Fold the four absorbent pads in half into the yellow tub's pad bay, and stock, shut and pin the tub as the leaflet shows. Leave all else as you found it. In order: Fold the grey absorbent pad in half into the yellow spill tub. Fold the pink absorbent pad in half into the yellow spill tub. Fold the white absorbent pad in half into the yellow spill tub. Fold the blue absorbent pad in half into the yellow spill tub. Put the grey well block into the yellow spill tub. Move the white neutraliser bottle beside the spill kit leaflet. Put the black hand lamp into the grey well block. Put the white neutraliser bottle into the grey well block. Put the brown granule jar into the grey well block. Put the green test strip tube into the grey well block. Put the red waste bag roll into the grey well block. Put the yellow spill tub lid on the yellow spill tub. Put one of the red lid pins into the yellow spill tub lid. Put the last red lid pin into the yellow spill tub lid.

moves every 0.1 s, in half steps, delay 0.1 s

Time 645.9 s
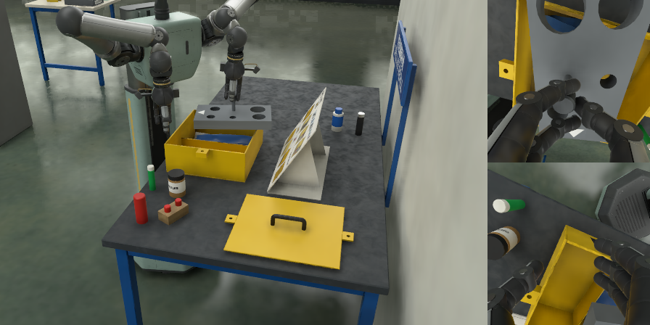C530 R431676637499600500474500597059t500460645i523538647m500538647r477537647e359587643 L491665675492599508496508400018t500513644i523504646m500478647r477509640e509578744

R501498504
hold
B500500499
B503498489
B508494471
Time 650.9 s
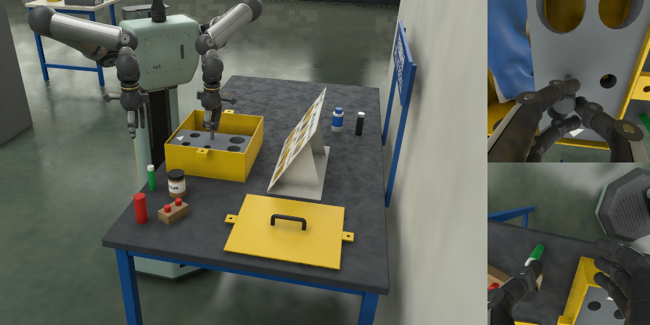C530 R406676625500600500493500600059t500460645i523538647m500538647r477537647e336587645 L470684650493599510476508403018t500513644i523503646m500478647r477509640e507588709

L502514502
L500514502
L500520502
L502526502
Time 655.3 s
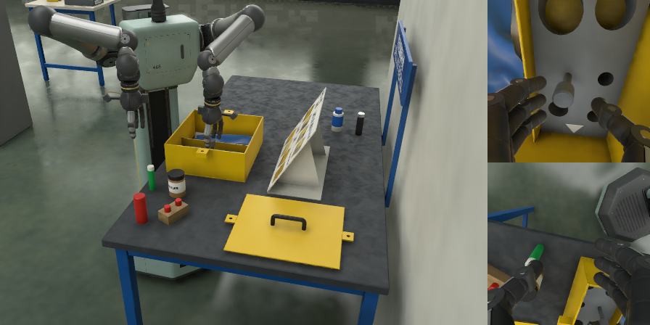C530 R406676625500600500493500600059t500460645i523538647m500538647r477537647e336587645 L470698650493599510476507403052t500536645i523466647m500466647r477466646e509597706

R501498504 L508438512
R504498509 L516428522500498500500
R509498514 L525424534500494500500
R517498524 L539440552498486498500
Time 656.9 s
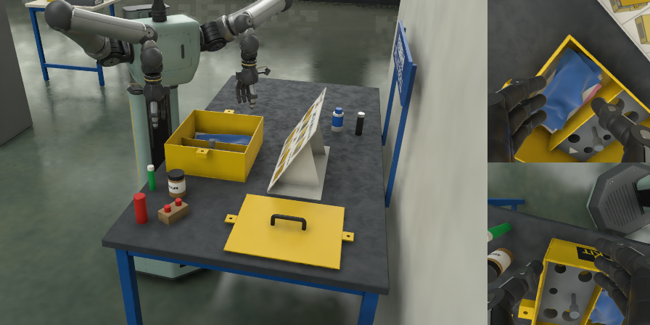C530 R422677647499600500491500600059t500460645i523538647m500538647r477537647e350583643 L507677693499600499541499409052t500536645i523466647m500466647r477466646e540588758

L501498504
hold
hold
hold
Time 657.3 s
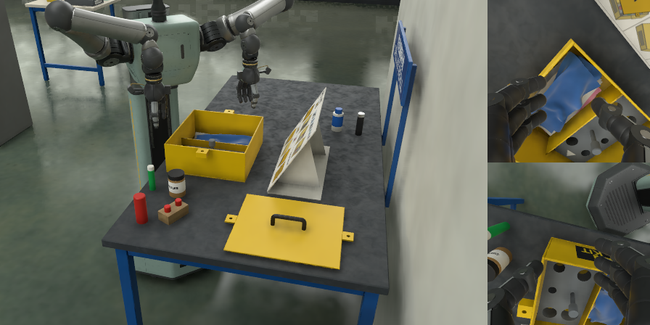C530 R422677647500600500491500600059t500460645i523538647m500538647r477537647e351583643 L508677694499600499543499410052t500536645i523466647m500466647r477466646e541589760

hold
hold
R498500500 L498498500
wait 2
L498498502
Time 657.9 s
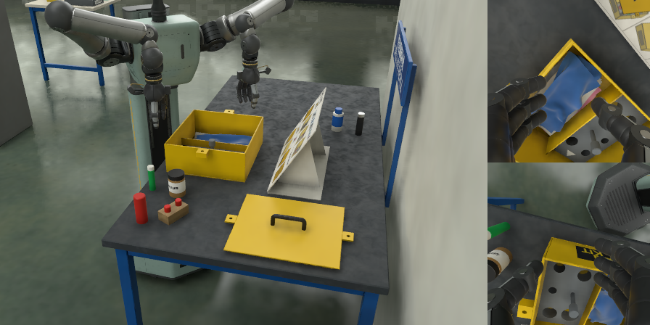C530 R422677647500600500491500600059t500460645i523538647m500538647r477537647e351583643 L508677694499600499543499410052t500536645i523466647m500466647r477466646e541589759

hold
B500500502
B502502509
B504505519
B506508530
B507511539
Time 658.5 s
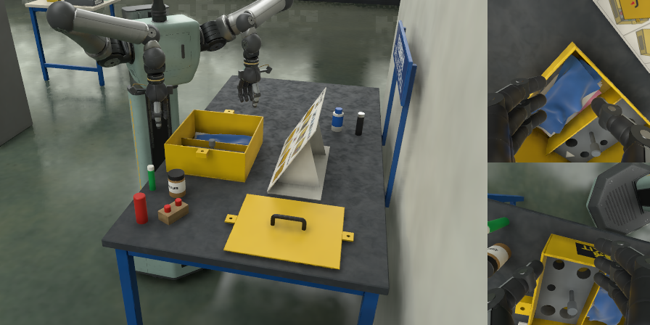C530 R426677647500600500488500599059t500460645i523538647m500538647r477537647e355583641 L510677696500600499546499411052t500536645i523466647m500466647r477466646e542589763

B509514548
B510515556
B512517564
B513519570
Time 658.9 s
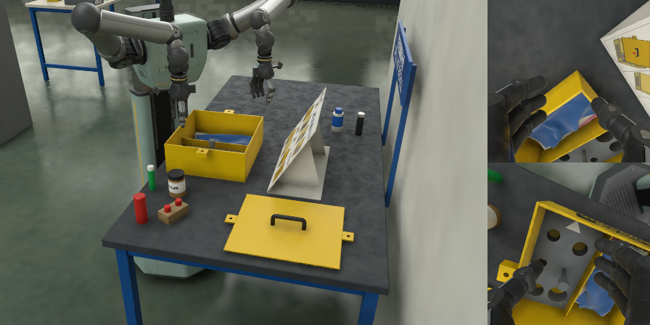C530 R448677651500600500475500597059t500460645i523538647m500538647r477537647e379583635 L525677711500600499558499418052t500536645i523466647m500466647r477466646e547589781

B513520573
R499498504 B513521577
B514522579
B514522581
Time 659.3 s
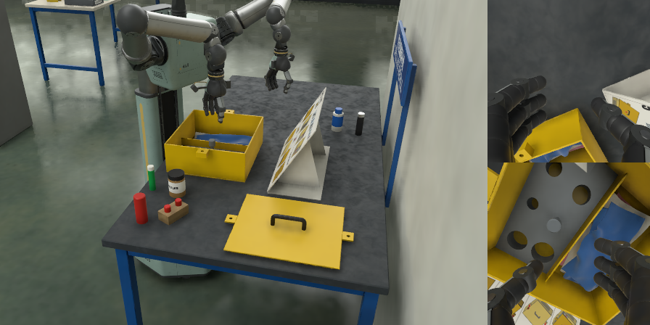C530 R481677662499600500454500589059t500460645i523538647m500538647r477537647e416583632 L543677738500600499574499433052t500536645i523466647m500466647r477466646e549589811

B514522580
B514521578
B514521576
B512519570
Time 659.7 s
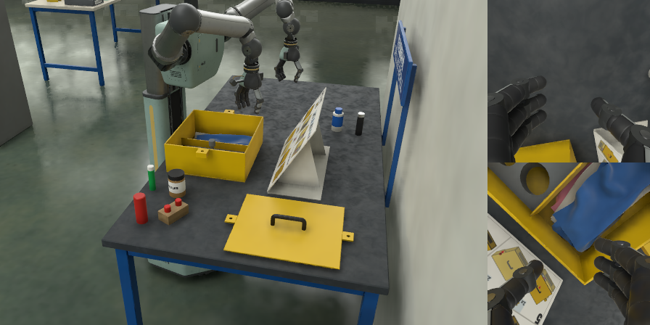C530 R513677683499600500434500575059t500460645i523538647m500538647r477537647e458583638 L555677771500600499588499453052t500536645i523466647m500466647r477466646e543589844

B511518564
B510515557
B509513549
B508511541
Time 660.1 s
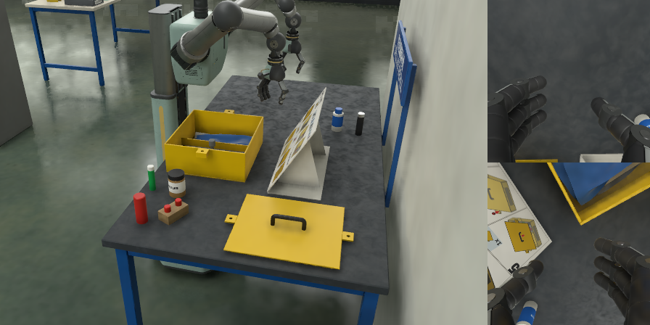C530 R535677706499600500421500561059t500460645i523538647m500538647r477537647e490583650 L559677800500600499596499471052t500536645i523466647m500466647r477466646e533589869

B506509532
B504506522
B502503511
hold
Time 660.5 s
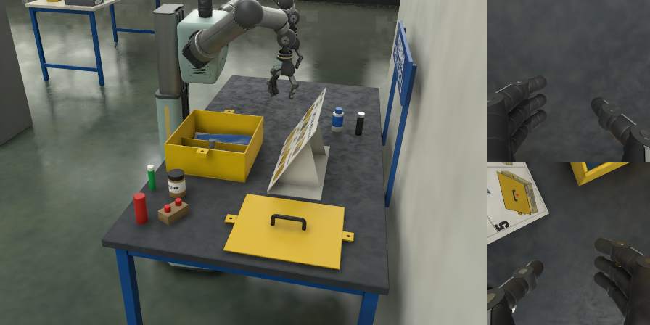C530 R545677719499600500415500552059t500460645i523538647m500538647r477537647e505583659 L559677815500600499598499481052t500536645i523466647m500466647r477466646e526589881

hold
hold
hold
hold
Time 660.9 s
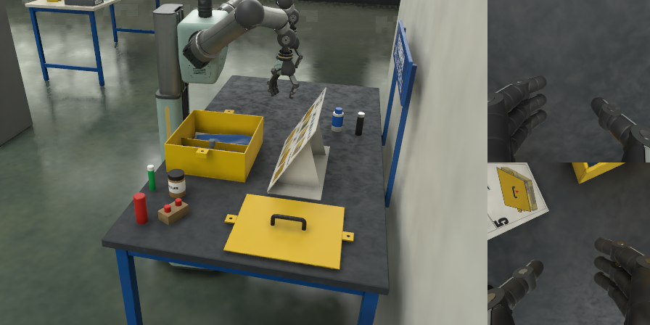C530 R545677719500600500415500552059t500460645i523538647m500538647r477537647e506583659 L558677816501600499598499481052t500536645i523466647m500466647r477466646e526589881

hold
hold
hold
R512500503
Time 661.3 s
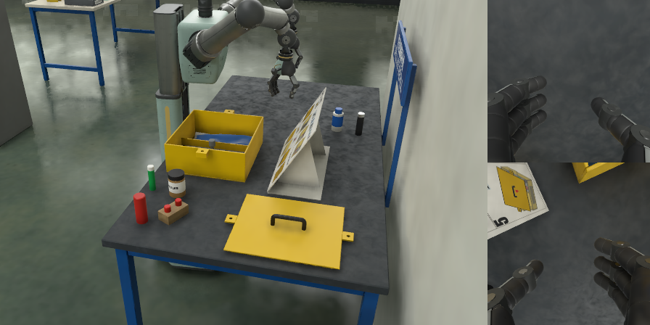C530 R545677719500600500415500552059t500460645i523538647m500538647r477537647e506583659 L558677816500600499598499481052t500536645i523466647m500466647r477466646e526589881

R529502509
R554504516
R575504521
R589506524
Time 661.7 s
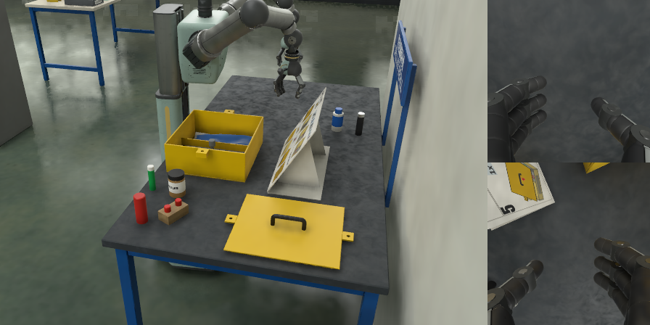C530 R554677722499600500415499552059t500460645i523538647m500538647r477537647e510584663 L558677816501600499598499481052t500536645i523466647m500466647r477466646e526589881

R593506525e549504564
R593506525e548506568
R593504525e547512572
R593506525e547518574
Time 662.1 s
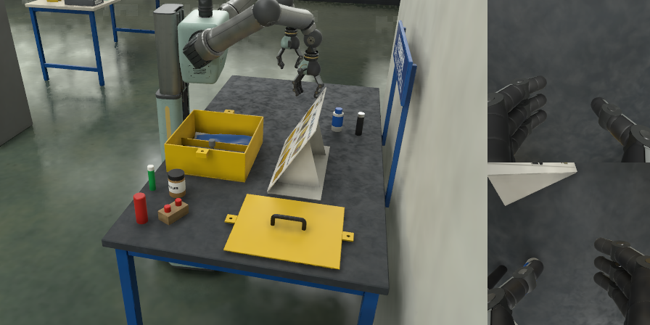C530 R575679727499600500415499552059t500460645i523538647m500538647r477537647e521585676 L559677816501600499598499481052t500536645i523466647m500466647r477466646e526589881

R591506523e544520578
R587512522
R580516518
R567522513
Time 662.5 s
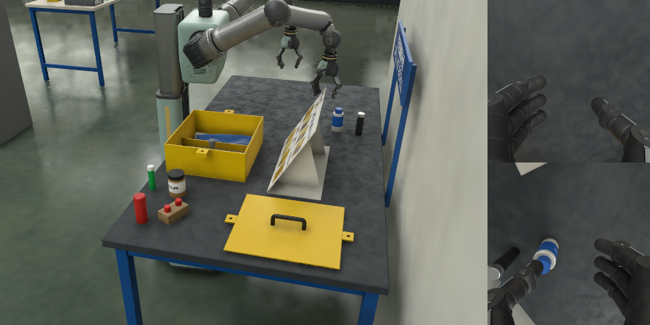C530 R594681732499600500415499552059t500460645i523538647m500538647r477537647e530589693 L559677816501600499598499481052t500536645i523466647m500466647r477466646e526589881

R554528508
R542534503
R535532500
R523524499
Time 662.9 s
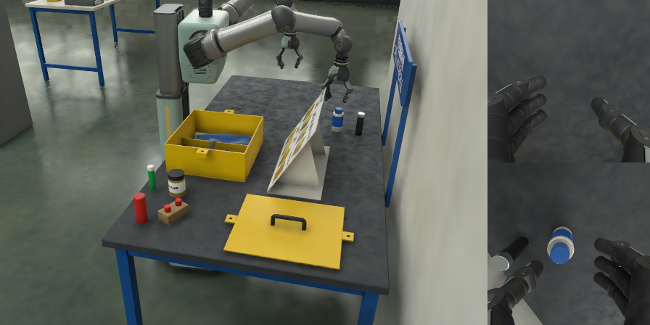C530 R606688734499600500415499552059t500460645i523538647m500538647r477537647e536597705 L559677816501600499598499481052t500536645i523466647m500466647r477466646e526589881

R513514499
R504506499
hold
hold
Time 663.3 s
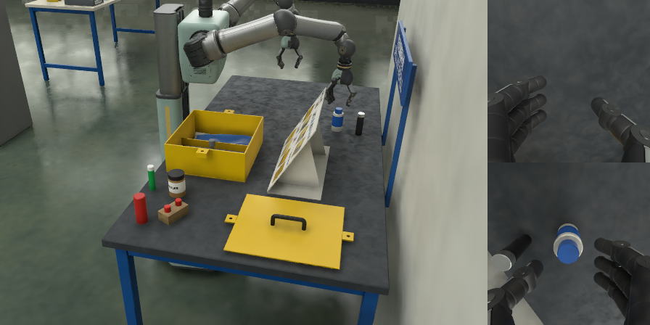C530 R609691734499600500415500552059t500460645i523538647m500538647r477537647e538601709 L558677816501600499598499481052t500536645i523466647m500466647r477466646e526589881

hold
hold
R497498497
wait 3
R497504497t500504500i500496500m500496500r500496500
R497508497i500498500m500498500r500498500
R497514497t500513498i500493499m500493499r500493499
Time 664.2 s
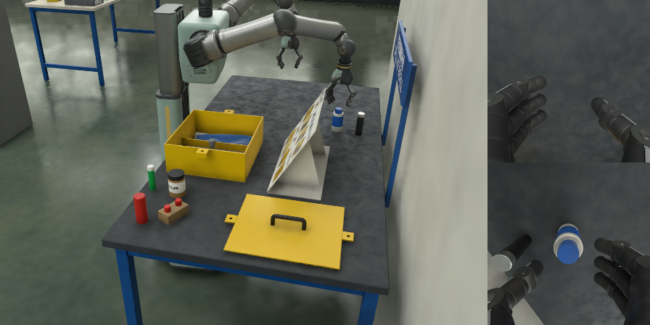C530 R609691734500600500415500552059t500461645i523537647m500537647r477537647e538602709 L559677816500600499598499481052t500536645i523466647m500466647r477466646e526589881

R497520497t500502500i500498500m500498500r500498500
R496524499t500506499i500496499m500496499r500497499
R496524499t500497500i500501500m500500501r500500501
R497524497t500498500i500501500m500500501
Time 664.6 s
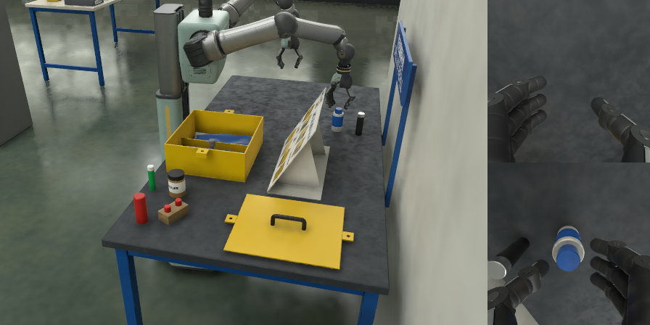C530 R609695734499600500415500552048t500467645i523533647m500533646r477533646e539604708 L559677816500600499598499481052t500536645i523466647m500466647r477466646e526589881

R497522497i500501500m500501500r500501500e508528500
R497516497e508528500
R497510497e506520501
hold
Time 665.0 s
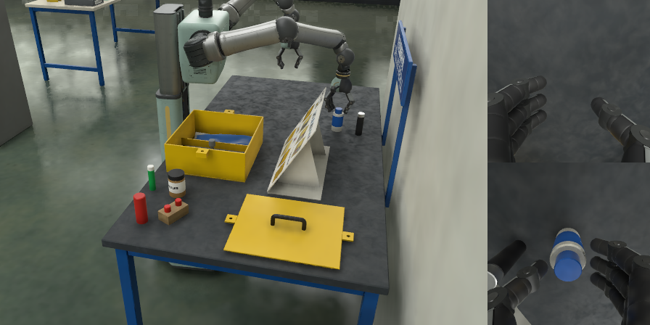C530 R609700734499600500415499552049t500466645i523533646m500533647r477533646e540608707 L559677816500600499598499481052t500536645i523466647m500466647r477466646e526589881

hold
hold
Rt500503500i500497500m500497500r500497500
Rt500507500i500493500m500493500r500494500
R498500498t500510500i500490500m500490500r500490500
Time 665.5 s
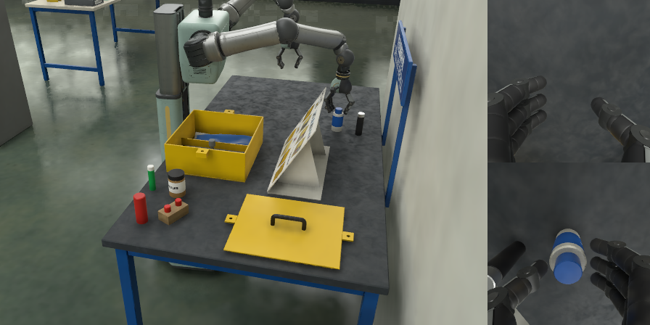C530 R609701734499600500415500552047t500467645i523532646m500532646r477532646e541609707 L559677816501600499598499481052t500536645i523466647m500466647r477466646e526589881

Rt500507500i500493500m500493500r500493500
R496500499t500507498m500497499
Rt500500501m500499500r500500501
Rt500503500i500497500m500497500r500497500
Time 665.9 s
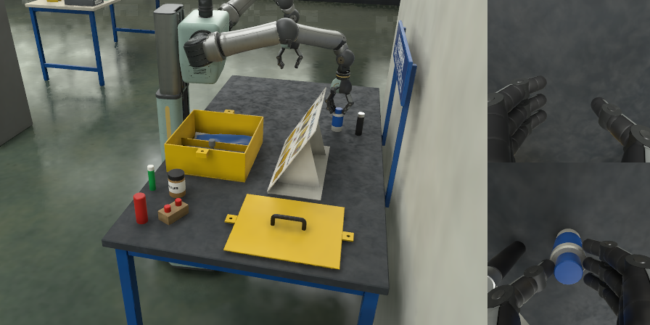C530 R609701734500600500415500552031t500475644i523524646m500524646r477524646e541609707 L559677816500600499598499481052t500536645i523466647m500466647r477466646e526589881

Rt500498501i500496500r500496500
Rt500503499i500499500m500499500r500498499
Rt500514495i500495498m500494498r500494498
Rt500512497i500497499m500496499r500496499
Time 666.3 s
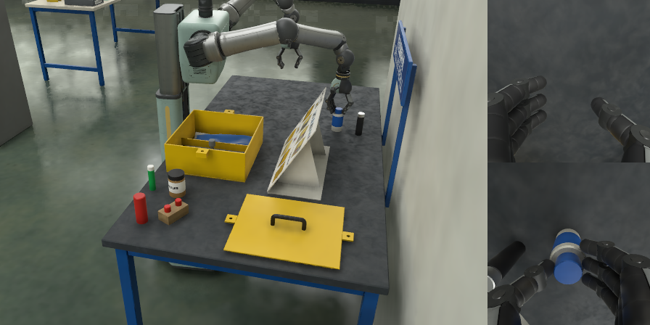C530 R609701734500600500415500552030t500475645i523522646m500523646r477522646e541609707 L558677816501600499598499481052t500536645i523466647m500466647r477466646e526589881

Ri500496499m500494499
Rt500505499i500499500m500493499
Rt500505499i500499500r500498500
Rm500492498
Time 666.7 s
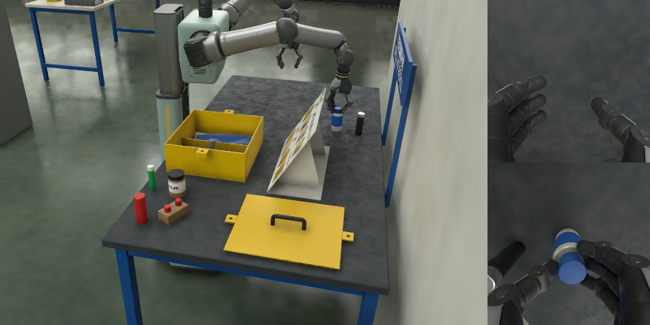C530 R609701734499600500415499552028t500480644i523518645m500526647r477519646e541609707 L558677816501600499598499481052t500536645i523466647m500466647r477466646e526589881

Ri500499500
Rt500506498
R497498497
R497494497
R498488498r500497499
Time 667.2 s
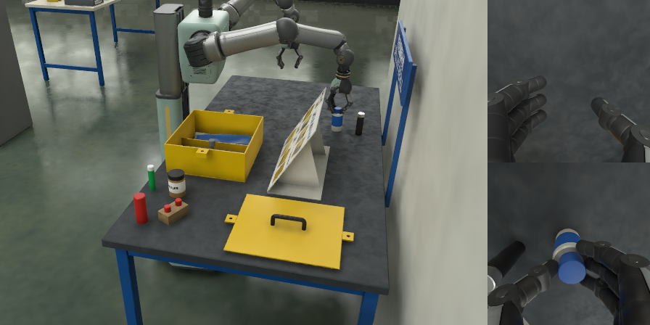C530 R609701734499600500415499552028t500480644i523517645m500525647r477519646e541609707 L559677816500600499598499481052t500536645i523466647m500466647r477466646e526589881

R498478500t500507498i500499500m500491498
R494462501t500506498
R485444501t500503500i500501501m500493499r500501501
R474434498
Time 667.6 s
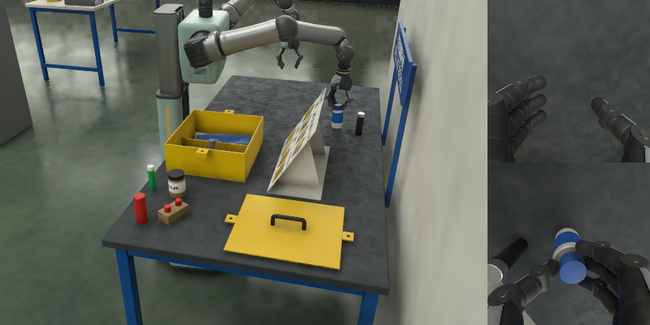C530 R609695734500600500415500552027t500481644i523516645m500526647r477516645e540606707 L559677816500600499598499481052t500536645i523466647m500466647r477466646e526589881

R459432493500498500500
R442438483500496500500t500504499
R424450472500494500500t500503499m500494499
R411462465500492502500t500502499m500495499
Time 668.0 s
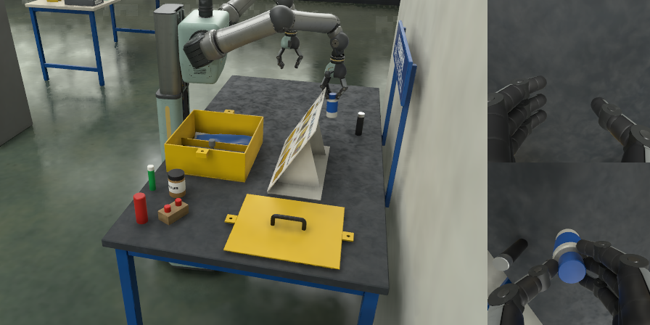C530 R599682732500600500414500550027t500479645i523518646m500525647r477518646e535596699 L559677816500600499598499481052t500536645i523466647m500466647r477466646e526589882

R408468463500492502500i500501500r500501500e455464420
R406468460502492500500t500501499e445454428
R408468463502492502500m500496499e441458435
R406468464500492502500e442472438
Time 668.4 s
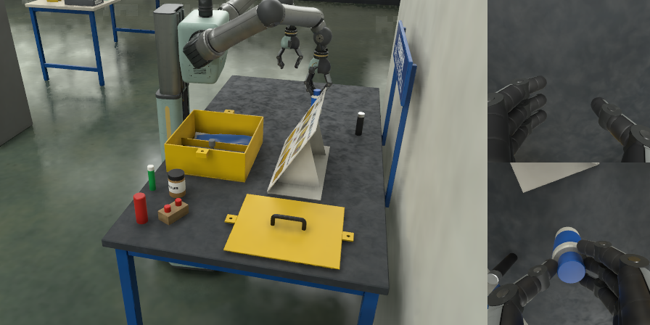C530 R580675724501600500411501545028t500478645i523518646m500525647r477519646e524586680 L559677816500600499598499481052t500536645i523466647m500466647r477466646e526589882

R408470465500492502500e444482438
R410470463500492502500t500504499m500496499e442486440
R413470466502492502500t500505499i500499500r500499500e437478451
R427474471502494502500m500495499e440472466
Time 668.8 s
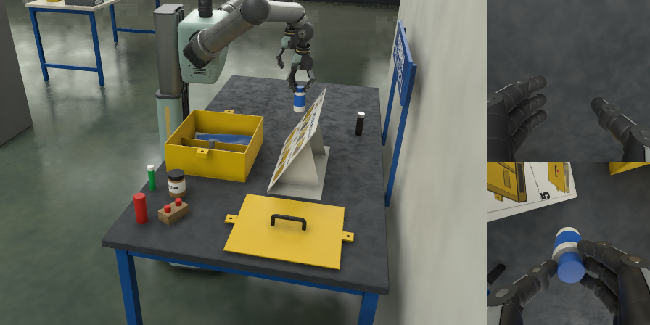C530 R560669717501600500408501539028t500478645i523519646m500524647r477519646e510581666 L559677816500600499598499481052t500536645i523466647m500466647r477466646e526589881

R449482480500496502500e459482480
R472490489t500502499e482494490
Ri500501500m500495499r500501500
Rt500501500
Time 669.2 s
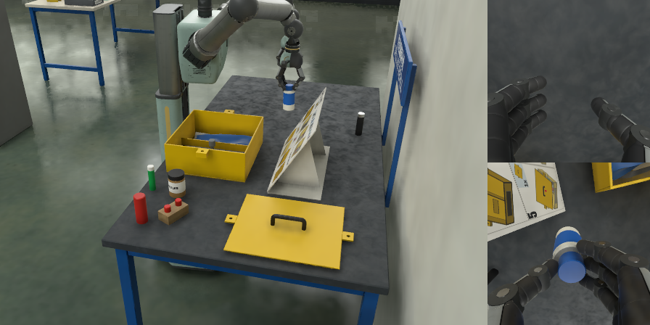C530 R551666713500600500407500537028t500479645i523518646m500525648r477518646e500578660 L558677816501600499598499481052t500536645i523466647m500466647r477466646e526589881

Rm500496499
Rt500501500
hold
hold
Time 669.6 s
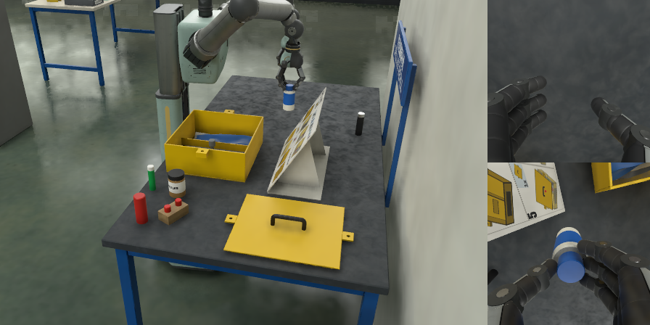C530 R551666713500600500407500537028t500478645i523519646m500524648r477519646e500577660 L559677816500600499598499481052t500536645i523466647m500466647r477466646e526589881

R498496502
Ri500501500
hold
R498498502
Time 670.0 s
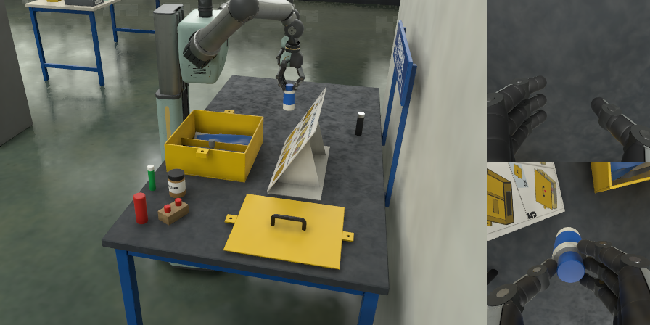C530 R551666713499600500407500537028t500478645i523519646m500524648r477519646e500577660 L559677816500600499598499481052t500536645i523466647m500466647r477466646e526589881

hold
hold
B500498493
B500496481
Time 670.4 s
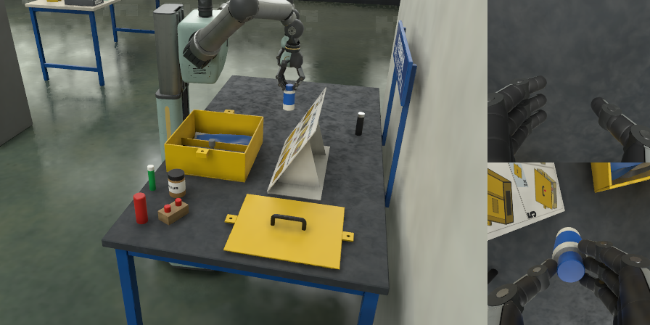C530 R551666713499600500407500537028t500478645i523520646m500524648r477519646e500577660 L559677816500600499598499481052t500536645i523466647m500466647r477466646e526589881

B500493468
Rr500501500 B500490456
R497500495t500499500 B500486444
Rm500499500 B500484436
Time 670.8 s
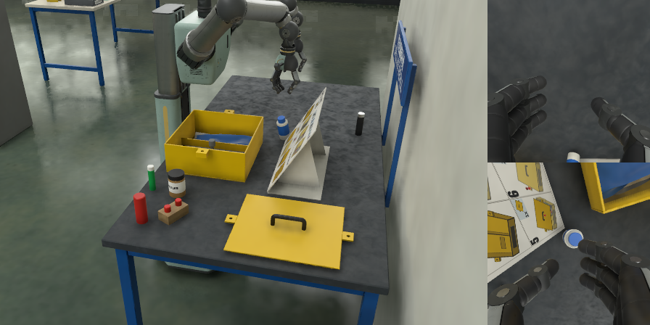C530 R543666699499600499412500547024t500479645i523520646m500521647r477519646e490577653 L562677800500600499596499470052t500536645i523466647m500466647r477466646e535589871

B499484431
B499483427
B499483426
B500483427
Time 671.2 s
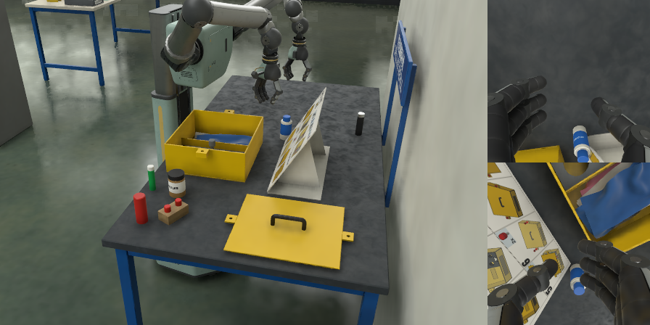C530 R524666672499600500424500565024t500478645i523520646m500520647r477520646e463577640 L564677767500600499587499451052t500536645i523466647m500466647r477466646e552589844

B500484430
B500485436
B499487446
B499490457
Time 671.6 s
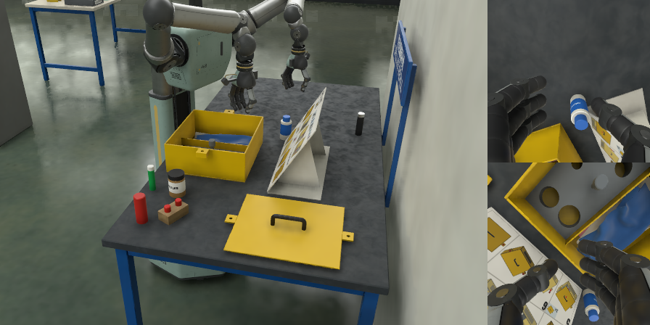C530 R501666652499600500438499579024t500478645i523520646m500520647r477520646e433577632 L559677736500600499575500434052t500536645i523466647m500466647r477466646e563589813

B500493468
B500496482
hold
hold
